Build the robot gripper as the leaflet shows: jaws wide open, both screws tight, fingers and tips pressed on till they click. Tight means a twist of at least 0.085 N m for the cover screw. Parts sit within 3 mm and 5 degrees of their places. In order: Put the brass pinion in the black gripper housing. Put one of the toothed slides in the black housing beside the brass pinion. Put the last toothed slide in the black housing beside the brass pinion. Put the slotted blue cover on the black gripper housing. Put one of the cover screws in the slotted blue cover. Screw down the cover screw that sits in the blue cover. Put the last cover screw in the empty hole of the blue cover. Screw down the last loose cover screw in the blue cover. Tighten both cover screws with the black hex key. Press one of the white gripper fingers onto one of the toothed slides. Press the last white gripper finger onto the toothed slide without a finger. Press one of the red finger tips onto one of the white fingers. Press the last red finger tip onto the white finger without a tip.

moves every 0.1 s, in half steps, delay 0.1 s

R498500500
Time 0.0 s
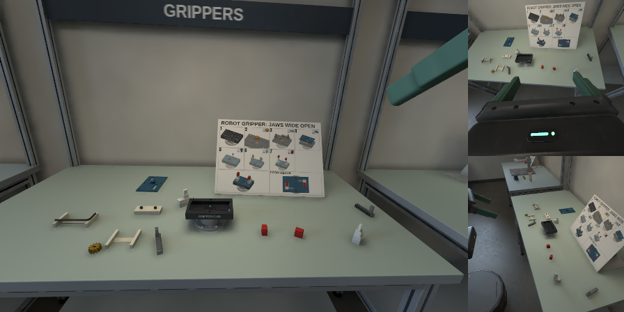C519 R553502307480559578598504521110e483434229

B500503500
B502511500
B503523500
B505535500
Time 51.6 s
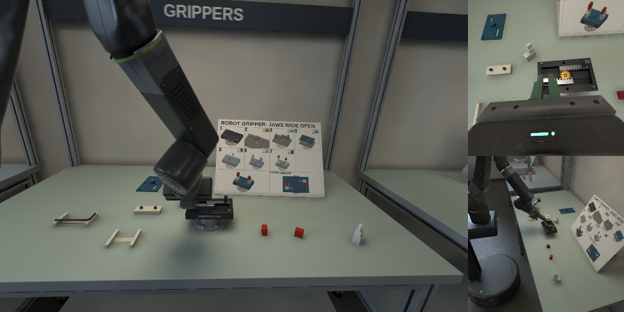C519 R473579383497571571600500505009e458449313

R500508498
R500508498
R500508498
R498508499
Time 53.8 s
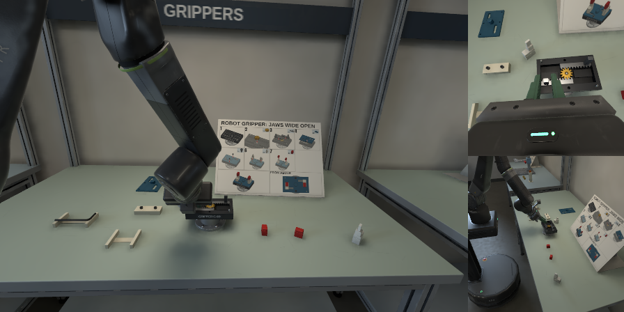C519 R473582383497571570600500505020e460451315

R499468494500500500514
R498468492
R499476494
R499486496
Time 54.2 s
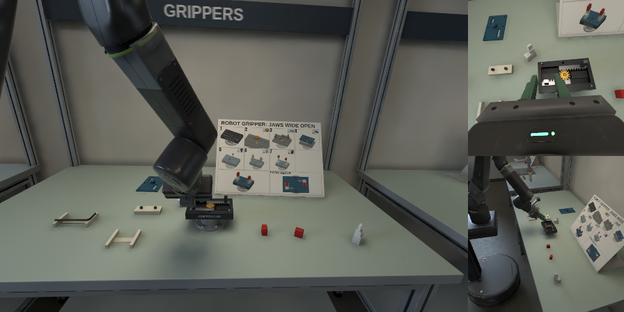C519 R473577382497571570600500505034e457447311

hold
R498498499
hold
R500498498
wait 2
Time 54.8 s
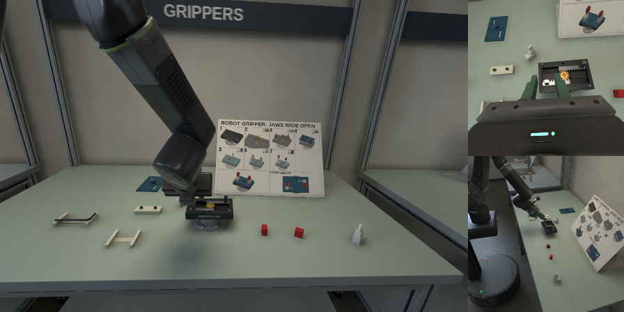C519 R473575381497571570600500505034e455446309

hold
R491486506502494500500
R482472519504488499503
R462468545506480500500
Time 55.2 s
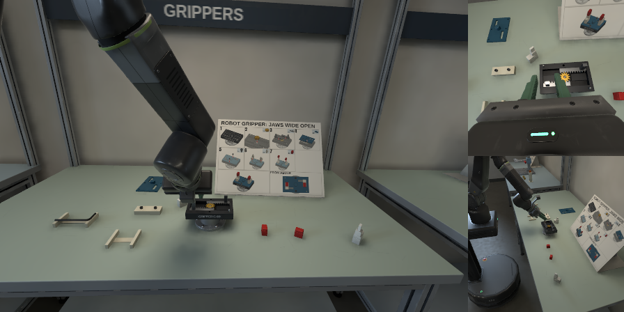C519 R472574383494570571600500508034e455446309

R442474571507474502505
R431484584506472500500
R429492586506472500500
R429498586507474502500
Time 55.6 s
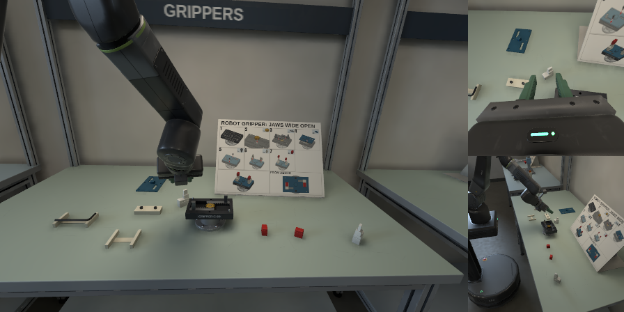C519 R459569398480567572596500527039e450447313

R429502586507476502503
R431508584507476502500
R431512584507476502500
R432518583505476503500
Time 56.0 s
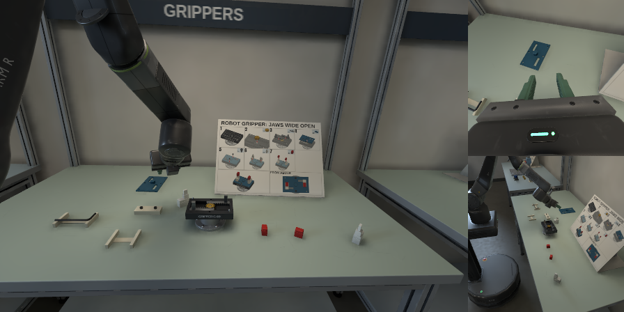C519 R443571417466564569590500545042e446453325

R432522581505476505500
R433528579507476504500
R437536576507476504504
R446542563505478503500
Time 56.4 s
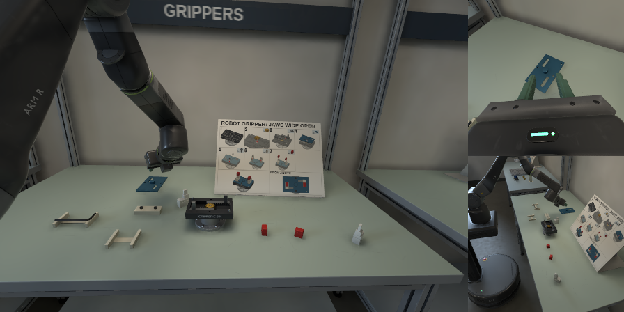C519 R428576435452560564580500560042e443464340

R459544548505482503500
R474534527505488503500
R488522511502492501500
R496510501
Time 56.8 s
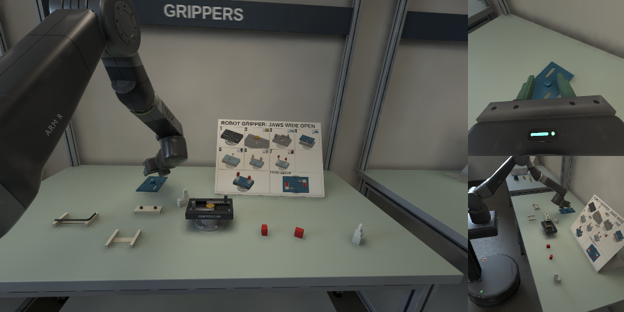C519 R420585445443557559572500570046e441477351

R498506499
R500502498
R500500500500500500503
hold
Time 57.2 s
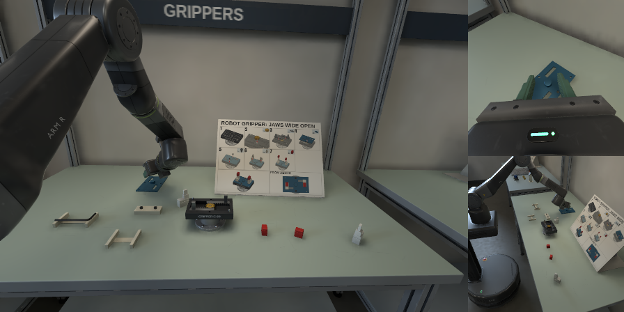C519 R420587445442557558571500570046e441479353

R500498498
hold
R500498498500500500494
R500498498
hold
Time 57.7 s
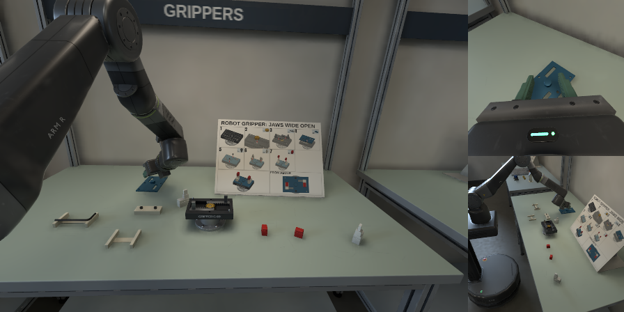C519 R420587445442557558571500570049e441479353

R500498498500500500504
hold
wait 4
R495508503500500500496
R488520511500500500492
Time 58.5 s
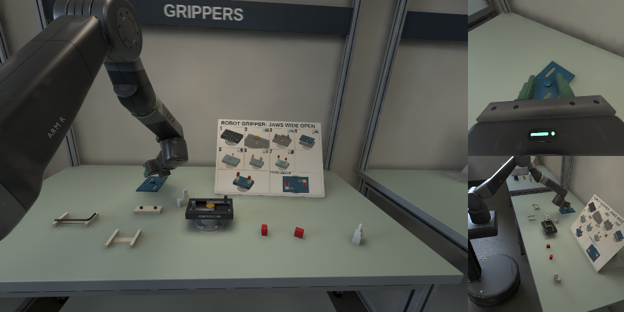C519 R420587445442557558571500570043e441479353

R490530511
R495534505
R498526500
R498518499
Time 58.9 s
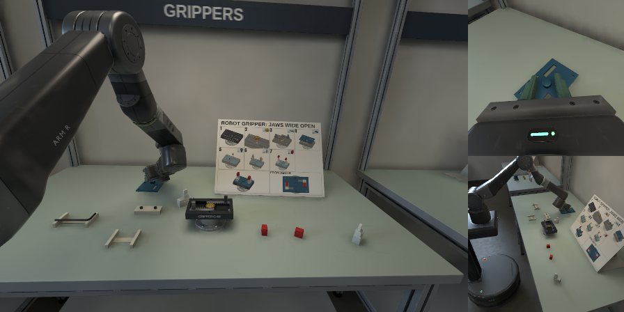C519 R418594447442557558571500571035e440484356

hold
R500500500
hold
hold
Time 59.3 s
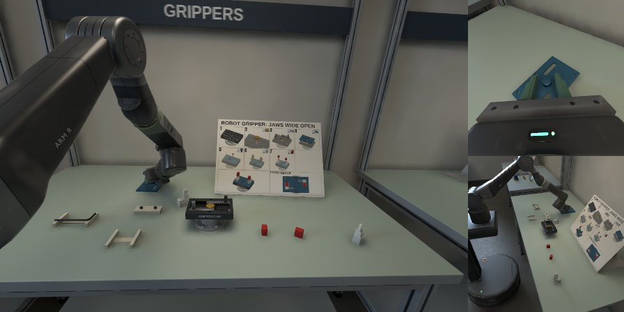C519 R418595447442557558571500571035e440485357

R500498498502500500465
hold
hold
hold
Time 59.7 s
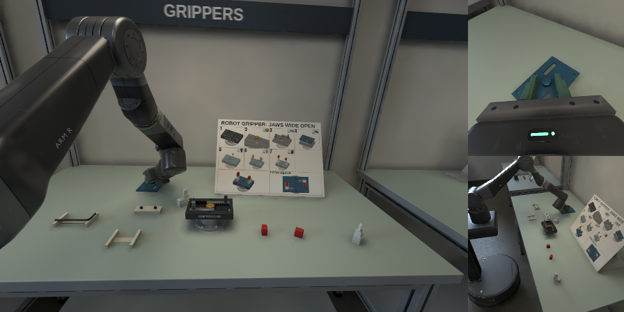C519 R418595447442557558571500570035e441486357

hold
hold
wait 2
R499486496
R501470489498504500500
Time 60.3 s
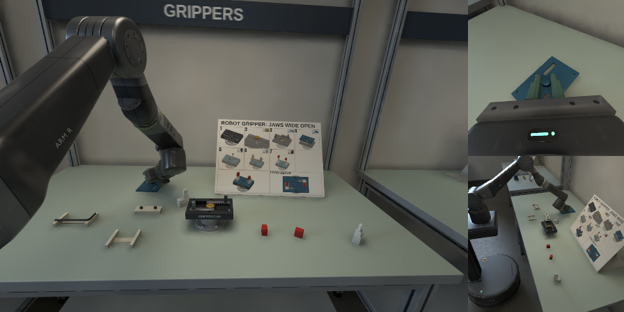C519 R418595447442557558571500571019e441485357

R505440472498512500500
R510418452496522499500
R522414439493530498500
R531422434493534498500
